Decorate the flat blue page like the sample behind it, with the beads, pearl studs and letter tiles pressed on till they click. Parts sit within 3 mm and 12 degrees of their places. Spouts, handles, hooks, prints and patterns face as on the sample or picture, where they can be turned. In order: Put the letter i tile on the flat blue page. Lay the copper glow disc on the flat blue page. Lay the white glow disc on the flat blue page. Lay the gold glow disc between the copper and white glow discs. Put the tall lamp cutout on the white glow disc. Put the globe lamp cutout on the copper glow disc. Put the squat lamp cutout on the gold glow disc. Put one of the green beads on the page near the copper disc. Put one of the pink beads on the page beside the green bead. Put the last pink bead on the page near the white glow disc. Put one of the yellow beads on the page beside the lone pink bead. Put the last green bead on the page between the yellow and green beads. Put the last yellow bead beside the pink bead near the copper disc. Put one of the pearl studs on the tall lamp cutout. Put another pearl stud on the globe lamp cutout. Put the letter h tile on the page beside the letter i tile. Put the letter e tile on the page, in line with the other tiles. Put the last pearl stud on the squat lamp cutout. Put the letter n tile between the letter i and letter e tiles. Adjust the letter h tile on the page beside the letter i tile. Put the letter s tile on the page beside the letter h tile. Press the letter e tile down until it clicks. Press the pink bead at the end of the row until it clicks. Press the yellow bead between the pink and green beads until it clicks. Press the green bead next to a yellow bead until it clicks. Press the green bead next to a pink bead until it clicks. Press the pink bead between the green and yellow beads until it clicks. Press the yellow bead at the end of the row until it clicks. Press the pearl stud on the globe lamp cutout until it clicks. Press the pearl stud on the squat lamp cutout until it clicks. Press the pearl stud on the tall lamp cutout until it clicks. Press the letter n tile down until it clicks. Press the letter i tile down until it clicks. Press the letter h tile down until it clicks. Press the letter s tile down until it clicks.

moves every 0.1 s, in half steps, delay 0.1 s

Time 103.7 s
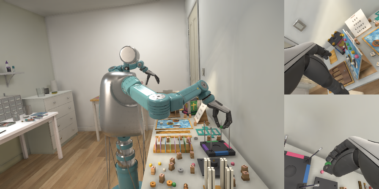C510 R597582457499600500589501454009t516534625i522559626m504558625e516543423 L526543663500600500400500497096t515512623i521394624m504394625e432508675

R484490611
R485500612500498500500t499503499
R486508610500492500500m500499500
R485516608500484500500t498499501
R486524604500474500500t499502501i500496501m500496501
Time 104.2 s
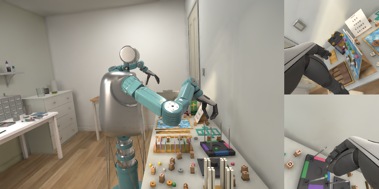C510 R594581487499600500591501458003t516539623i521556625m504557625e532557438 L526543663500600500400500497096t515512623i521394624m504394625e432507675

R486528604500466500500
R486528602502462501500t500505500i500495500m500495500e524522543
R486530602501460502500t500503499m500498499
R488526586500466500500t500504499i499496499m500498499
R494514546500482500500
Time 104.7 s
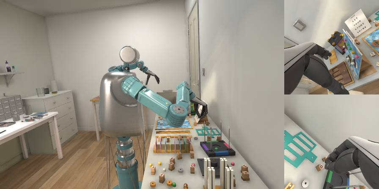C510 R590589514498600499599501488000t515541624i522552626m504552625e540564452 L526543663500600500400500497096t515512623i521394624m504394625e432508675

hold
Rt501504499
R501496498500498500500t501503499
R501480488500492500500t501499500i500502500m500504501
R502466476500484500500t501491500i501510501m500510501
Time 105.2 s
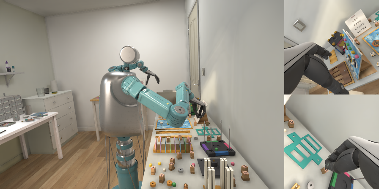C510 R590589517499600499600501494000t514541624i521551626m504552625e541566455 L526543663500600500400500497096t515512623i521394624m504394625e432508675

R503468464502474501500t501487500i501516500m500513500
R503476455502466501500i500516501m500511500
R504482452504462501500t500493500i500512499m500506500
R504484452504462501500i500503498
R504486452502462501500
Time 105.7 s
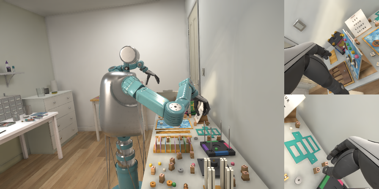C510 R590582506498600501598501522023t515529624i521567627m504566625e535559442 L526543663500600500400500497096t515512623i521394624m504394625e432508675

R504486452502460501500
R504488452501460502500
R506488452501462502500
R506490452504462501500
R504488452504460501500
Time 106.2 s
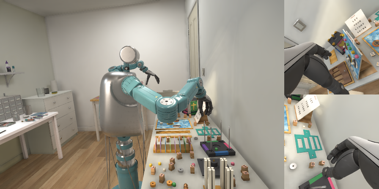C510 R592578494497600501584502554022t515528624i521565625m504566625e525550430 L526543663500600500400500497096t515512623i521394624m504394625e432508675

R505490450502460501500
R504490452501460502500
R504490452501462502500
R504490452499462502500
R504492452499460502500
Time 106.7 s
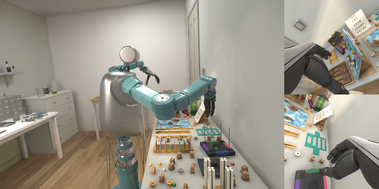C510 R592576481495600502560501580022t515528624i521565625m504566625e522545426 L526543663500600500400500497096t515512623i521394624m504394625e432508675

R504494452499460502500
R506496452499460502500
R506496452499460502500
R504500452499460502500
R504504452499462502500
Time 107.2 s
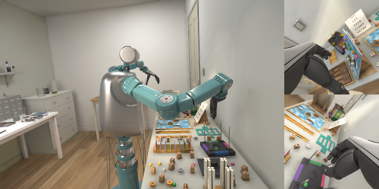C510 R594574468493600501527501596022t515528624i521565625m504566625e527546430 L526543663500600500400500497096t515512623i521394624m504394625e432508675

R505520458499466502500
R504530468499472502500
R501520482498484501500
R500506494
R500500500
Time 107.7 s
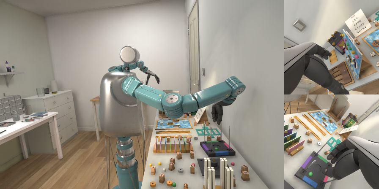C510 R594578459491600499504501600022t515528624i521565625m504566625e533547435 L526543663500600500400500497096t515512623i521394624m504394625e432508675

hold
R500508500
R501534502
R501560504
R501572504
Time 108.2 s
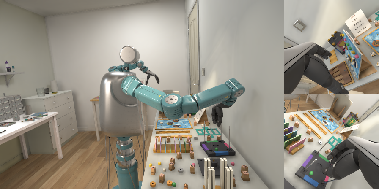C510 R594583460491600498504502600022t515528624i521565625m504566625e533548435 L526543663500600500400500497096t515512623i521394624m504394625e432508675

R501574504
R501574504
R501568504
R501552504
R501534502
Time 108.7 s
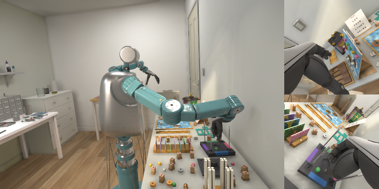C510 R595602461491600499504502600022t515528624i521565625m504566625e532555437 L526543663500600500400500497096t515512623i521394624m504394625e432508675

R500516500
hold
hold
R500502500
R498518499
R498534499
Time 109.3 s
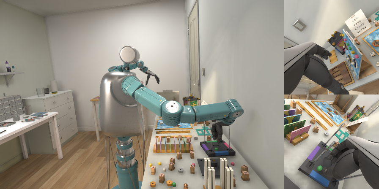C510 R595605461491600498504502600022t515528624i521565625m504566625e532557438 L526543663500600500400500497096t515512623i521394624m504394625e432508675

R496542499e498508501
R496542501
R496534499
R498524499
R498516499
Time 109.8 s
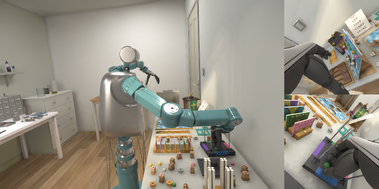C510 R594615461491600498504502600022t515528624i521565625m504566625e531559439 L526543663500600500400500497096t515512623i521394624m504394625e432508675

R499510502
R500506500
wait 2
R500500500t500506500i500497500m500495500
hold
Rt500506500i500496500m500495500
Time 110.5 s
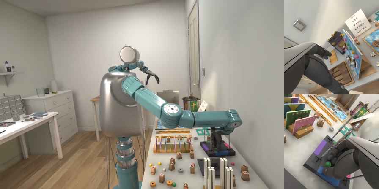C510 R593617461491600499504502600021t515529625i521565625m504565625e531560439 L526543663500600500400500497096t515512623i521394624m504394625e432508675

Rt500505500i500496500m500495500
Rt500504500m500495500
Rt500501500i500496500m500495500
Rt500503499i500499500m500500499
Rt500504498
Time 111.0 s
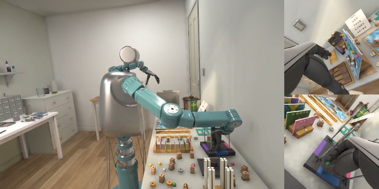C510 R593617461491600498504502600010t516534625i521561625m504558626e531560439 L526543663500600500400500497096t515512623i521394624m504394625e432508675

hold
R500498500
R500496500m500499500
R500492500
R500484500
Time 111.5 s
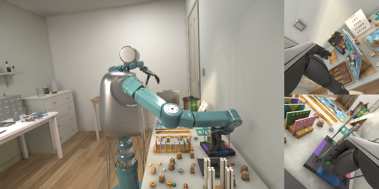C510 R593617461491600498504502600010t515536624i521561626m504560625e531560439 L526543663500600500400500497096t515512623i521394624m504394625e432508675

R500478500
R500470500
R500468500
R500478500
hold
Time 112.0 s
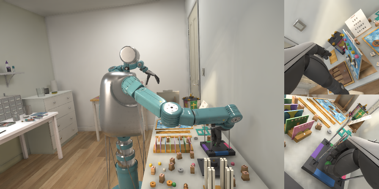C510 R593610461491600498504502600010t515536624i521561626m504560625e531558437 L526543663500600500400500497096t515512623i521394624m504394625e432508675

hold
hold
R500458500
R500418500t500502500i499498499m500498499
R501400498
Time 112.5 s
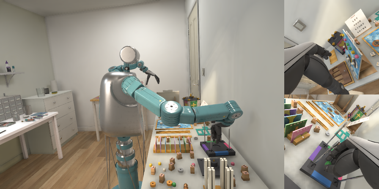C510 R594604461491600498504502600010t515536624i521561626m504560625e531557437 L526543663500600500400500497096t515512623i521394624m504394625e432508675

R501410504
R508450527502502501500
R513494553502504501500
R521522578500510500500
R526528591500514500500
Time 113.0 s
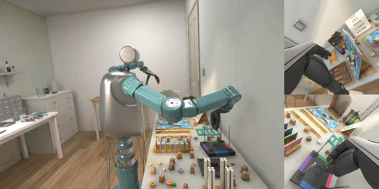C510 R596590468491600499506502600010t515535624i521561625m504559625e533552436 L526543663500600500400500497096t515512623i521394624m504394625e432508675

R524530599500514500500e521522532
R521528601500514500500
R517526602501516498500
R513526602501516498500
R506526603502516501500
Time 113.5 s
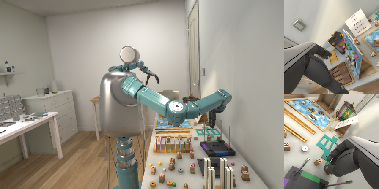C510 R602598495491600500520502598010t515535624i521561625m504559625e538559445 L526543663500600500400500497096t515512623i521394624m504394625e432508675

R500524603502514501500
R494524604501514498500
R487522604501516498500
R482520603500516500500
R476520601500514500500
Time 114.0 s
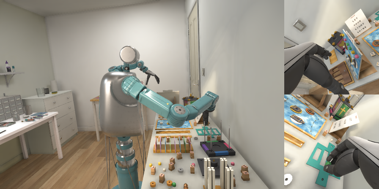C510 R601604522491600501533502594010t515535624i521561625m504559625e542566456 L526543663500600500400500497096t515512623i521394624m504394625e432508675

R472518600500514500500
R470516602502516501500
R468516601502516501500
R466516601501516498500
R466516599501516498500
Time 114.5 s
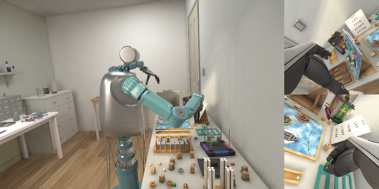C510 R593609549491600503546502589010t515535624i521561625m504559625e544572469 L526543663500600500400500497096t515512623i521394624m504394625e432508675

R468516599500514500500
R468518601500514500500
R468518599500516500500
R468518593500514500500
R472518584501512498500
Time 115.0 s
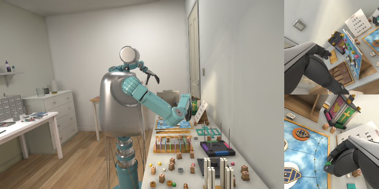C510 R585613576491600503558502581010t515535624i521561625m504559625e544578489 L526543663500600500400500497096t515512623i521394624m504394625e432508675

R479518565501510498500t499503499m501500500e491504549
R485518544
R493516521
R497512505
R500508500
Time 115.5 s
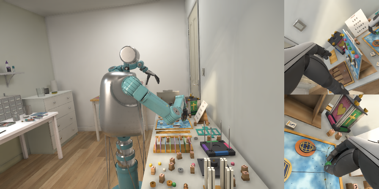C510 R581618588492600504562502578010t514535624i521561625m505560625e542579501 L526543663500600500400500497096t515512623i521394624m504394625e432508675

hold
hold
hold
R500504500
R498508499t501502500
R498508501
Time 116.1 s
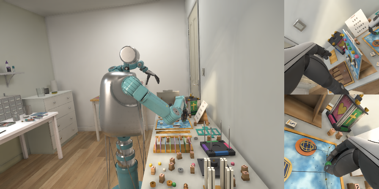C510 R581619588492600504562502578010t514535624i521561625m505560625e542579501 L526543663500600500400500497096t515512623i521394624m504394625e432508675

R500506500
R500506500
R500506500
hold
hold
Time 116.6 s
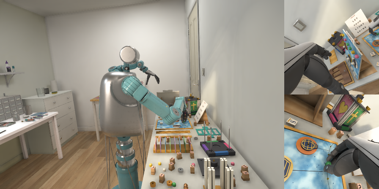C510 R581621588492600504562502578010t515535625i521561625m505560625e541580501 L526543663500600500400500497096t515512623i521394624m504394625e432508675

hold
R500500500t501501500i500499500
R500502500t501500500i500499500m500499500
R500500500t500499500i500501500m500501500
R500496500t500498500i500502500m500502500
R500490500t500497500i500503500m500503500
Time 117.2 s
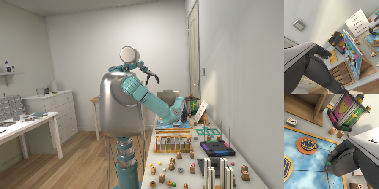C510 R581621588492600504562502578011t515534625i521561625m505560625e541580501 L526543663500600500400500497096t515512623i521394624m504394625e432508675

R501482498t500497500i500504500m500504500
R502466484t500494500i500504500m500504500
R504452468500502500500i500502500
R509448440
R513448417500502500500t500499499
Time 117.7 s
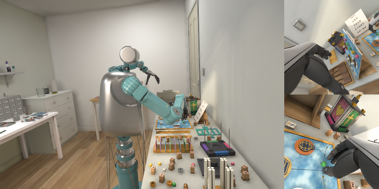C510 R581614585493600504563501578022t515529625i521566625m505565625e543579498 L526543663500600500400500497096t515512623i521394624m504394625e432508675

R514450405498502499500
R513454400498502499500
R513456400498502499500
R515458401498502499500
R515460401498502499500
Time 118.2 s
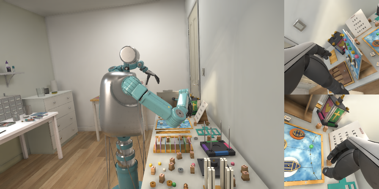C510 R584601561494600504564501577023t515528624i521566625m505565625e544576478 L526543663500600500400500497096t515512623i521394624m504394625e432508675

R516460399
R516458399498504499500
R515458401e485462424
R513460400
R513458400498502499500
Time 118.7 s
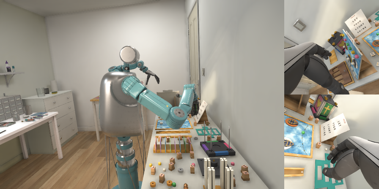C510 R588590534495600503566501575023t515528624i521566625m505565625e540569457 L526543663500600500400500497096t515512623i521394624m504394625e432508675

R515460401
R516460399498502499500
R516462399500504500500
R514464396500504500500
R514470396498502499500
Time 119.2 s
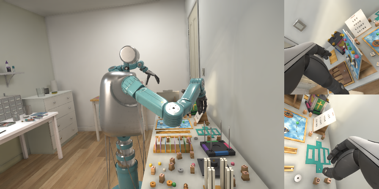C510 R592579507496600502568501574023t515528624i521566625m505565625e533558440 L526543663500600500400500497096t515512623i521394624m504394625e432507675

R515474394498502499500
R517478395498502499500
R517482393498504499500
R515486392
R515490392498502499500
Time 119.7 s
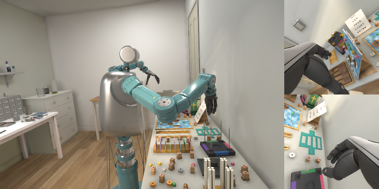C510 R595572479496600502569501572023t515528624i521566625m505565625e523549428 L526543663500600500400500497096t515512623i521394624m504394625e432507675

R515498392498502499500
R515508392498504499500
R514524396
R514542405496502499500
R512564421496502499500
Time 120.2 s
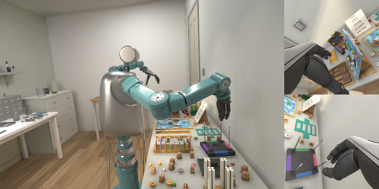C510 R599573451497600501571501570023t515528624i521566625m505565625e518543424 L526543663500600500400500497096t515512623i521394624m504394625e432507675

R510582437
R505596456499504498500
R503602472
R502598486498502499500
R501588496498502499500
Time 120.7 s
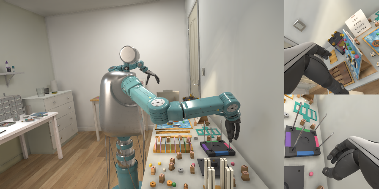C510 R601595436498600500573501569023t515528624i521566625m505565625e517550425 L526543663500600500400500497096t515512623i521394624m504394625e432507675

R500568500
R500548500
R500524500
R500508500
hold
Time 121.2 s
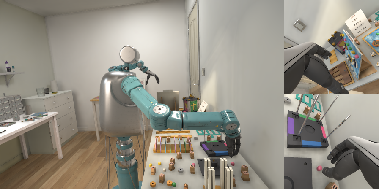C510 R601611435499600500573501568023t515528624i521566625m505565625e517557428 L526543663500600500400500497096t515512623i521394624m504394625e432507675

hold
R499518502498500499500
R499536502
R499544502
R500542500
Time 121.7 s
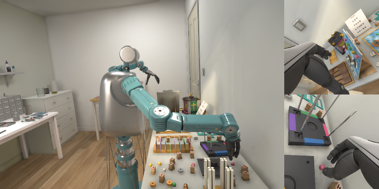C510 R601616435499600499573502568023t515528624i521566625m505565625e517559429 L526543663500600500400500497096t515512623i521394624m504394625e432507675

R499534502
R500524500
R500514500
R500510500
hold
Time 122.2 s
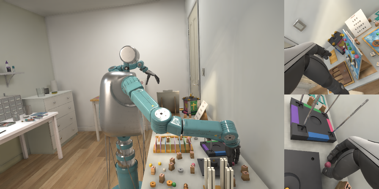C510 R601623435499600499573502568023t515528624i521566625m505565625e518562432 L526543663500600500400500497096t515512623i521394624m504394625e432507675

hold
Rt500502500i500498500m500497500
R498500499t500504500i500496500m500495500
hold
Rt500504500i500495500m500495500
Rt500503500i500495500m500495500
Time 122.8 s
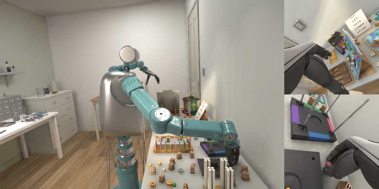C510 R601623435499600499573502568016t515531624i521562625m505561625e518562432 L526543663500600500400500497096t515512623i521394624m504394625e432507675

Rt500503500i500495500m500495500
Rt500501500i500495500m500497500
Rt500499500i500495500m500500499
Rt500503499i500498499m500498499
Rt500504499
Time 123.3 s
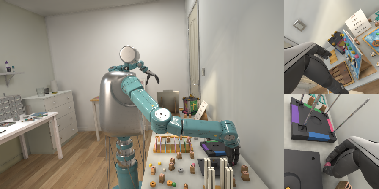C510 R601623435499600499573502568011t515531624i521557626m504557625e518562432 L526543663500600500400500497096t515512623i521394624m504394625e432507675

R500496500t500506499
R502492501
R502484501t500504500
R500478500
R500470500e495480486
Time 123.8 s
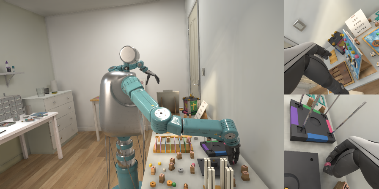C510 R601621435499600499573502568010t515532625i521558625m504557626e518562431 L526543663500600500400500497096t515512623i521394624m504394625e432507675

R500468500
R500478500
R500492500
hold
hold
